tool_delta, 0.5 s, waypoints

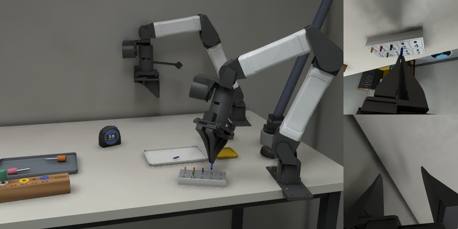R -55 374 1616, 1 100 -1, 6 -1 -100, 75. L 116 434 1058, -31 86 -40, 79 0 -61, 3. Camera 493, 0 28 96, 100 -1 0

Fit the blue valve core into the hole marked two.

L503500505500501500499
